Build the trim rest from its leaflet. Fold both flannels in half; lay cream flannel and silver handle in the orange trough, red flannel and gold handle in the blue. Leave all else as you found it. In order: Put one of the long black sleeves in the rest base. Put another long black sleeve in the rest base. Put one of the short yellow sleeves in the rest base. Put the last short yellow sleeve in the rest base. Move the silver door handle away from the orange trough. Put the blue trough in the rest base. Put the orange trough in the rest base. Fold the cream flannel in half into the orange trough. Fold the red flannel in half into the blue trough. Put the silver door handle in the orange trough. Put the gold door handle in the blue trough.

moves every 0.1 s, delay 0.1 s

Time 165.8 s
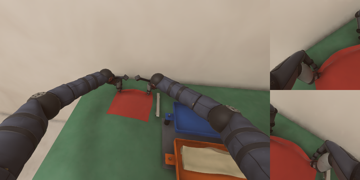C544 R525644392487599502517500599000t515530625i519544623m506545563r490543556l478542551e576585303 L478646401512599497483499401002t515474624i519460622m507455563r490457556l478458551e427578312 E503545

R499488496 L501485496
R499488496 L501485496
R499487497 L501483496
R499487497 L500482496
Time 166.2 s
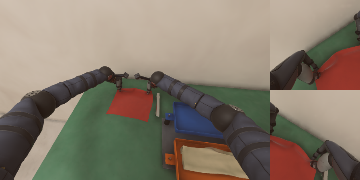C544 R525639391487599502517500599000t515530625i519544623m506545563r490543556l478542551e578583303 L479640400512599497483499401002t515474624i519460622m507455563r490457556l478458551e424575312 E503545

R499491498 L500489498
L500496499
R500500500
L500500500
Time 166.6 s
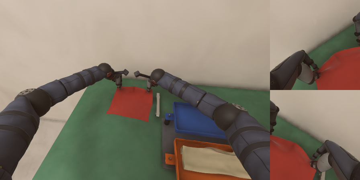C544 R524635390487599502517500599000t515530625i519544623m506545563r490543556l478542551e579582303 L479635399512599497483499401002t515474624i519460622m507455563r490457556l478458551e421573312 E503545

hold
hold
hold
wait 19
R500490497 L500490498
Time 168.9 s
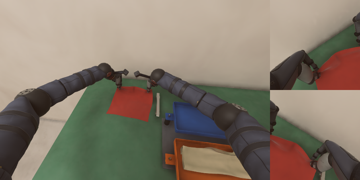C544 R524635390487599502517500599000t515530625i519544623m506545563r490543556l478542551e579582303 L479635399512599497483499401002t515474624i519460622m507455563r490457556l478458551e421573312 E503545

R499479495 L500479496
R499469493 L499469493
R499462491e510484503 L499463491e485481499
R499456491t502518495i502487494e510480504 L498456491e485477500
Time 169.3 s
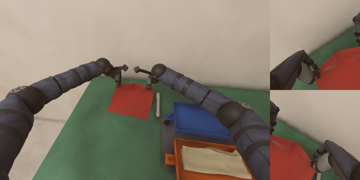C544 R524625388487599502517500598000t515530625i519544623m506545563r490543556l478542551e582580303 L479625396512599498483500401002t515474624i519460622m507455563r490457556l478458551e418570312 E503545

R499453490t502521493i502484492e508480504 L499453490e486477499
R498452490t503524492i504481490e507479504 L499451489
R498451490t503527490i504479488 L499450489
R498451489t503525491i504481489 L499451490
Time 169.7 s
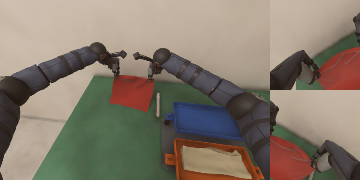C544 R523604383487599502517500598000t514530625i518544623m506545563r490543556l478542551e586571305 L478604392512599498483500401002t515474624i519460622m507455563r490457556l478458551e411560311 E503545

R498451489t503527490i504479488 L498451490
R499451490t503525491i504481489 L498451489
R499452490t503522492i503483491e499487502 L499453490e496476498
R498457490t502516495i502489494e499476503 L499457491
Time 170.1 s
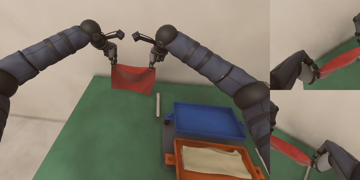C544 R523582379487599502517500598000t514530625i518544623m506545563r490543556l478542551e587561307 L477582387512599498483500401002t515474624i519460622m507455563r490457556l478458551e408551311 E503545

R498462492t502518495i502487494e499471503 L499462492
R500469494t503521493i503484492 L499469493
R499479495t502516495i502488494 L500478495
R499488498 L500488498
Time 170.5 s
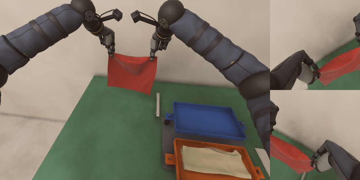C544 R522567375487599502517500598000t514530625i518544623m506545563r490543556l478542551e586552308 L477567384512599498483500401002t515474624i519460622m507455563r490457556l478458551e408542310 E503545

hold
hold
L500500500
hold
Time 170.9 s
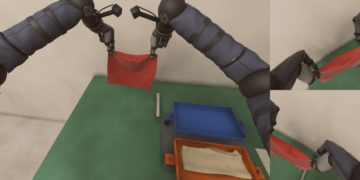C544 R522565375487599502517500599000t514531624i518545624m506545563r490543556l478542551e585551308 L477565384512599497483499401002t515474624i519460622m507455563r490457556l478458551e408541310 E503545

hold
hold
hold
hold
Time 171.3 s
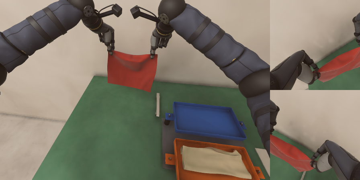C544 R522565375487599502517500599000t514531624i518545624m506545563r490543556l478542551e585551308 L477565384512599497483499401002t515474624i519460622m507455563r490457556l478458551e408541310 E503545

hold
hold
hold
hold
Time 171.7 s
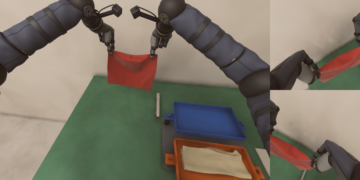C544 R522565375487599502517500599000t514531624i518545624m506545563r490543556l478542551e585551308 L477565384512599497483499401002t515474624i519460622m507455563r490457556l478458551e408541310 E503545

hold
hold
hold
hold
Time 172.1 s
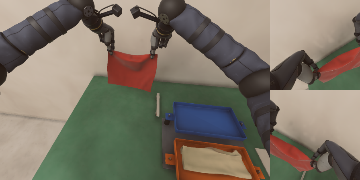C544 R522565375487599502517500599000t514531624i518545624m506545563r490543556l478542551e585551308 L477565384512599497483499401002t515474624i519460622m507455563r490457556l478458551e408541310 E503545

hold
hold
hold
hold
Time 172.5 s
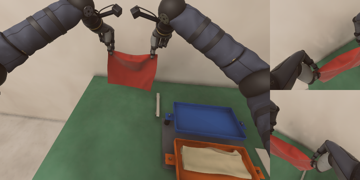C544 R522565375487599502517500599000t514531624i518545624m506545563r490543556l478542551e585551308 L477565384512599497483499401002t515474624i519460622m507455563r490457556l478458551e408541310 E503545

hold
hold
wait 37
B500500497
B498500488
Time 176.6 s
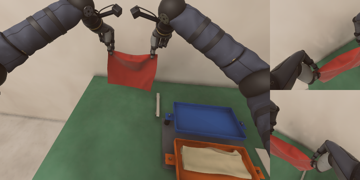C544 R522565375487599502517500599000t514531624i518545624m506545563r490543556l478542551e585551308 L477565384512599497483499401002t515474624i519460622m507455563r490457556l478458551e408541310 E503545

R501499500 B496500475
R503499499 L503499499 B495500461
B494500449
R504500499 B492500440
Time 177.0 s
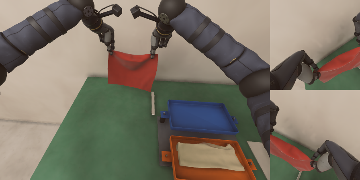C544 R522565375488599502517500599000t514531624i518545624m506545563r490543556l478542551e586551308 L477565384512599497483499401002t515474624i519460622m507455563r490457556l478458551e409541310 E503545

L502500500 B490501433
B490501428
B490501427
B490501429
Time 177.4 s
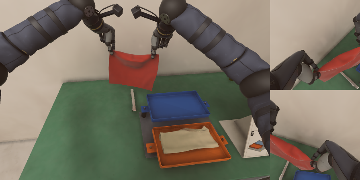C544 R523565375487599502517500598000t514531624i518545624m506545563r490543556l478542551e586551308 L477565384512599497483499401002t515474624i519460622m507455563r490457556l478458551e409541310 E503545

R500500500 B490501433
B492501439
B493500449
B494500460
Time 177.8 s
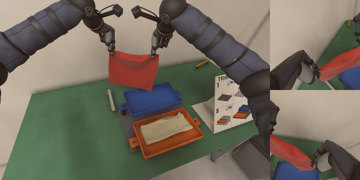C544 R523565375487599502517500599000t514531624i518545624m506545563r490543556l478542551e585551308 L477565384512599497483499401002t515474624i519460622m507455563r490457556l478458551e408541310 E503545

R497500500 L498500500 B496500472
L497500500 B498500486
R497500501 L496500500
hold
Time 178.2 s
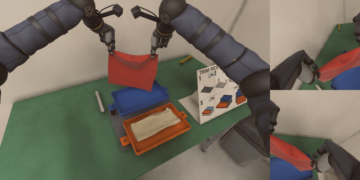C544 R522565375487599502517500599000t513531624i518545624m506545563r490543556l478542551e585551308 L477565384511599497483499401002t515474624i519460622m507455563r490457556l478458551e408541310 E503545

hold
hold
hold
hold
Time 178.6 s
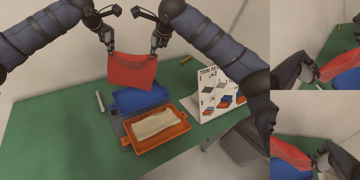C544 R522565375487599502517500599000t513531624i518545624m506545563r490543556l478542551e585551308 L477565384512599497483499401002t515474624i519460622m507455563r490457556l478458551e408541310 E503545

hold
hold
hold
hold
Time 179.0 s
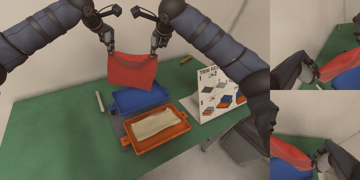C544 R522565375487599502517500599000t513531624i518545624m506545563r490543556l478542551e585551308 L477565384512599497483499401002t515474624i519460622m507455563r490457556l478458551e408541310 E503545

hold
hold
hold
hold
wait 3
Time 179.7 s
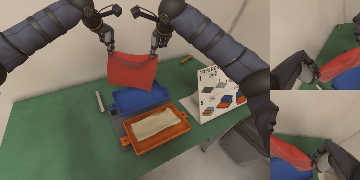C544 R522565375487599502517500599000t513531624i518545624m506545563r490543556l478542551e585551308 L477565384512599497483499401002t515474624i519460622m507455563r490457556l478458551e408541310 E503545

hold
R501500502500497500500 L500501498500497500500
R502500505500494500500 L501503495500494500500
R504500507500492500500 L502503493500492500500
R504500508500490500500 L503504492500490500500
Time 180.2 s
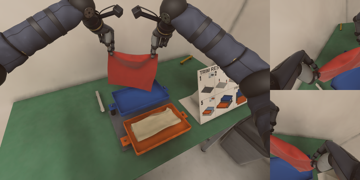C544 R523565376487599501513500599000t513531624i518545624m506545563r490543556l478542551e586551308 L477566383512599498487499401002t515474624i519460622m507455563r490457556l478458551e408541310 E503545

R504501510500488500500 L504504490500488500500
R504501511500486500500 L504504489500487500500
R504501512500486501500 L505505489500486500500
R503501512501486501500 L506505489500486501500
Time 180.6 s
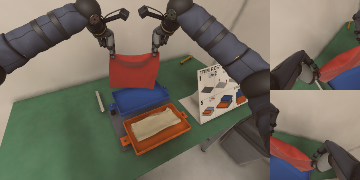C544 R524565381488599498494501600000t514531624i518545624m506545563r490543556l478542551e586551307 L478567379512599500505500400002t515474624i519460622m507455563r490457556l478458551e408541310 E503545

R502502511501486500500 L506505489499486501500
R502502511500487500500 L506504489499486500500
R501501510500488500500t503517495i503486494 L506504490500488500500
R500500508501490500500 L506504492500490500500
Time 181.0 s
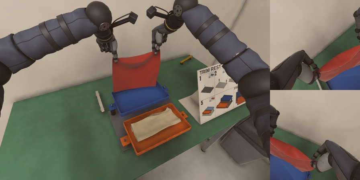C544 R526566386488599496474501596000t514531624i518545624m506545563r490543556l478542551e585552308 L481570374512599502527499404002t515474624i519460622m507455563r490457556l478458551e411540311 E503545

R500499506500492500500t503520493i503483491 L505504494500492500500e508496503
R500499504500494500500t502516495i502489494 L504503495500494501500
hold
hold
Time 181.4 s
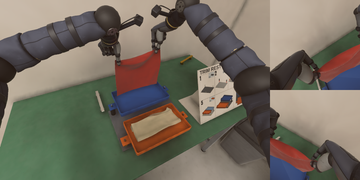C544 R526566389488599494461501592000t514531624i518545623m506545563r490543556l478542551e582551309 L483571371511599504539500408002t515474624i519460622m507455563r490457556l478458551e414539313 E503545

R500500500
hold
Rt502515496
hold
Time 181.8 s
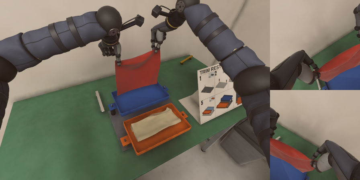C544 R526566389488599495461500592000t514532624i519546624m506545563r490543556l478542551e582551309 L483571371511599504539500408002t515474624i519460622m507455563r490457556l478458551e415539313 E503545

L501500500
hold
hold
hold
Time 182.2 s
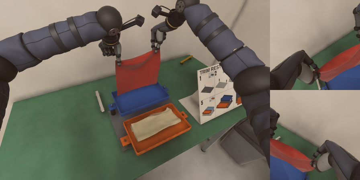C544 R526566389488599495461500592000t514532624i519546624m506545563r490543556l478542551e582551309 L483571371511599504539500408002t515474624i519460622m507455563r490457556l478458551e415539313 E503545

hold
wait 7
R500501500 L500502500
R499509503 L499509503
R498519505 L498518506
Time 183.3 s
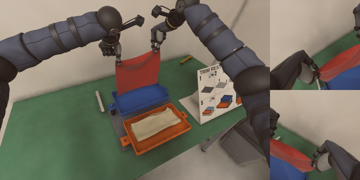C544 R526566389488599495461500592000t514532624i519546624m506545563r490543556l478542551e582551309 L483572371511599504539500408002t515474624i519460622m507455563r490457556l478458551e415539313 E503545

R498526507 L498525507
R500528506 L500528505500500499500
R503528497e511514495 L503527496
R507526487e520518491 L507525487
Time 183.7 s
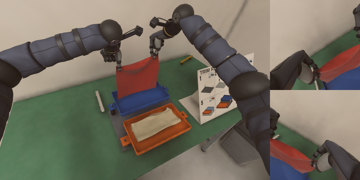C544 R525577391489599494461501592000t514532624i519546624m506545563r490543556l478542551e582556309 L483582374511599504539499408002t515474624i519460622m507455563r490457556l478458551e414545313 E503545

R510523481e523519489 L510523481
R510522479 L510522480
R510522480 L509522480
R509523481 L509522481
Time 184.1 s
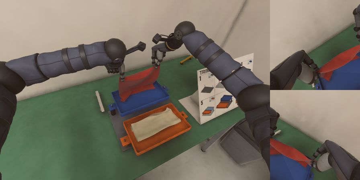C544 R529588384488599495461500592000t514532624i519546624m506545563r490543556l478542551e591564304 L486593367512599504539500408002t515474624i519460622m507455563r490457556l478458551e414550313 E503545

R509522481 L509522481e503507501
R510522480 L509521480
R510521479 L510521480
R509520480 L509521481
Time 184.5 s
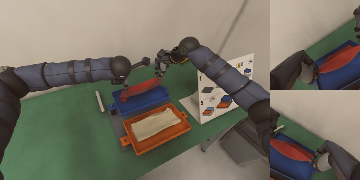C544 R533598376489599495461500592000t514532624i519546624m506545563r490543556l478542551e600571298 L490602358512599504539499408002t515474624i519460622m507455563r490457556l478458551e415554313 E503545

R507518484 L507517484
R505514489 L505513488
R503507494 L503507494
hold
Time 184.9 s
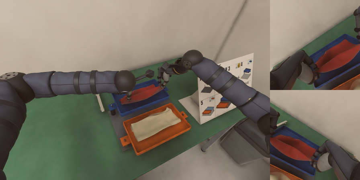C544 R536606368488599495461500592000t514532624i519546624m506545563r490543556l478542551e605576292 L493610351512599504539499408002t515474624i519460622m507455563r490457556l478458551e417559314 E503545

hold
hold
hold
hold
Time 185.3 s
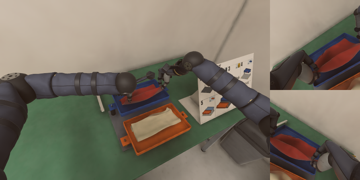C544 R536606368488599495461500592000t514532624i519546624m506545563r490543556l478542551e606576292 L494611351512599504539499408002t515474624i519460622m507455563r490457556l478458551e418559314 E503545

L499499500
hold
hold
hold
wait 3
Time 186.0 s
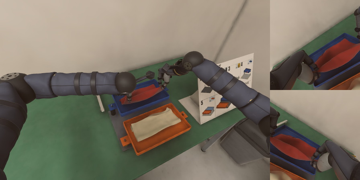C544 R536606368488599495461500592000t514532624i519546624m506545563r490543556l478542551e606576292 L493610351512599504539499408002t515474624i519460622m507455563r490457556l478458551e417559314 E503545

hold
hold
hold
hold
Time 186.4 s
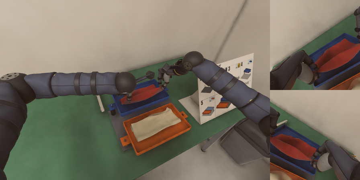C544 R536606368488599495461500592000t514532624i519546624m506545563r490543556l478542551e606576292 L493610351512599504539499408002t515474624i519460622m507455563r490457556l478458551e417559314 E503545

hold
hold
hold
hold
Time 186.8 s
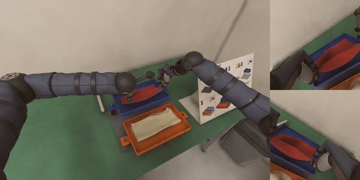C544 R536606368488599495461500592000t514532624i519546624m506545563r490543556l478542551e606576292 L493610351512599504539499408001t515474624i519460622m507455563r490457556l478458551e417559314 E503545

hold
hold
hold
hold
hold
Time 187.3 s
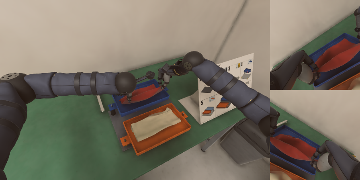C544 R536606368488599495461500592000t514532624i519546624m506545563r490543556l478542551e606576292 L493610351512599504539499408001t515474624i519460622m507455563r490457556l478458551e417559314 E503545

hold
hold
hold
hold
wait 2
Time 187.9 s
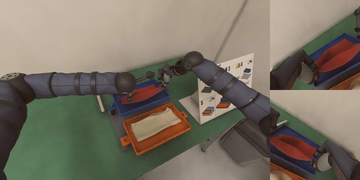C544 R536606368488599495461500592000t514532624i519546624m506545563r490543556l478542551e606576292 L493610351512599504539499408001t515474624i519460622m507455563r490457556l478458551e417559314 E503545

hold
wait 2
R496492506 L497492506
R493483513 L494483513
R492477518 L491478518
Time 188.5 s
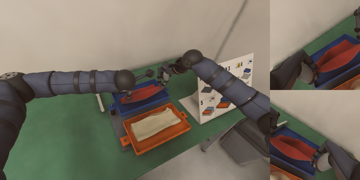C544 R535604370488599495461500592000t514532624i519546624m506545563r490543556l478542551e605576293 L492608353512599504539499408001t515474624i519460622m507455563r490457556l478458551e417559314 E503545

R491476520 L490476519
R490475520 L490474520e495483499
R491475520 L491474519
R491474520 L491474519
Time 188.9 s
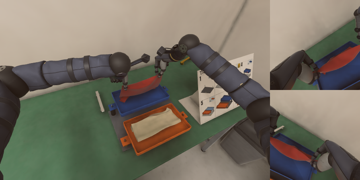C544 R532594379488599494461501592000t514532624i519546624m506545563r490543556l478542551e598570299 L489598361512599504539499408001t515474624i519460622m507455563r490457556l478458551e415553313 E503545

R490474519 L491475520
R490474519 L491475520
R491474519 L491473518
R492473517 L492473516
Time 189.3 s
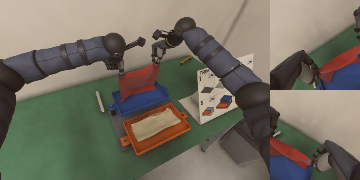C544 R528582387488599494461501592000t514532624i519546624m506545563r490543556l478542551e588562306 L485586370512599504539499408001t515474624i519460622m507455563r490457556l478458551e414548313 E503545

R493474514 L493473515
R495478511 L495478511
R497484508 L497483508e503489500
R498491504 L498492504
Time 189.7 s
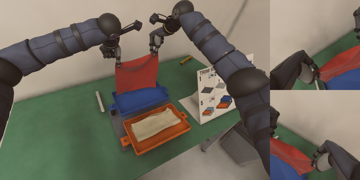C544 R525572393488599494461501592000t514532624i519546624m506545563r490543556l478542551e579553310 L482576376512599504539499408001t515474624i519460622m507455563r490457556l478458551e415543313 E503545

hold
hold
hold
L500500500
